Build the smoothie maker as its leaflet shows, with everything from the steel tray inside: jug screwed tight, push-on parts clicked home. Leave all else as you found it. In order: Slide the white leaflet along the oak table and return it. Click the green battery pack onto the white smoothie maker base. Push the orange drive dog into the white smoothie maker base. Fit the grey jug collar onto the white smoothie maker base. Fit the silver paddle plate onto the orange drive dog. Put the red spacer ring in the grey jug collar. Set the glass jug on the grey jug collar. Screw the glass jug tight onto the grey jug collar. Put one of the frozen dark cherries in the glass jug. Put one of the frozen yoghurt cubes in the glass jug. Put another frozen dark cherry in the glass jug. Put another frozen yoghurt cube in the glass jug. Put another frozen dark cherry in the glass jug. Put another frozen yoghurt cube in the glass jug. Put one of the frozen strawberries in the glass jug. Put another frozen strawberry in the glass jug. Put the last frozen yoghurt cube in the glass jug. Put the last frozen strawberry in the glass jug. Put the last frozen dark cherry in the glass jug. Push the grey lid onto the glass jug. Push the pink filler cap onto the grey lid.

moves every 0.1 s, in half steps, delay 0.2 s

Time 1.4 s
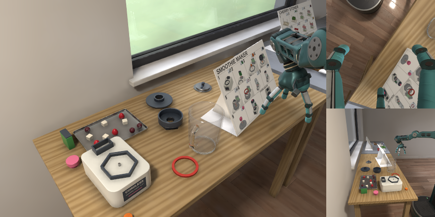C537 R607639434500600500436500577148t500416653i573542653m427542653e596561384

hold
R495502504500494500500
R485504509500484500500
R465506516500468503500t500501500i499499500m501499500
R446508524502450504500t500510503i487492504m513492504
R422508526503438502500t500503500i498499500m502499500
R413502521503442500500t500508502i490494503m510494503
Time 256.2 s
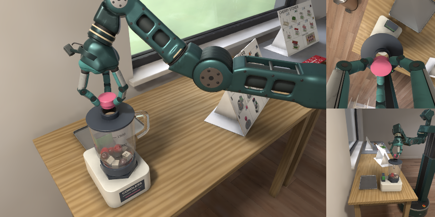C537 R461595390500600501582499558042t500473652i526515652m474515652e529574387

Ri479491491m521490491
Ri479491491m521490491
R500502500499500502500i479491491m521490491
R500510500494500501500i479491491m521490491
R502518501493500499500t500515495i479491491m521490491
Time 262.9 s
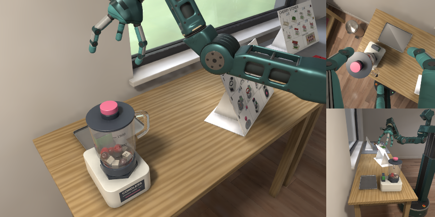C537 R466575423466594505578525557130t500427652i564537652m437536652e538574408

hold
hold
hold
hold
hold
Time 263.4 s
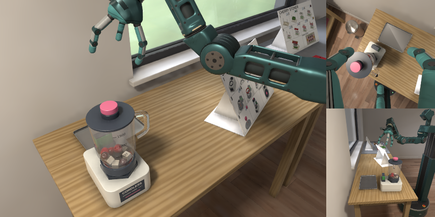C537 R466575423466594505578525557130t500427652i564537652m437536652e538574408

done
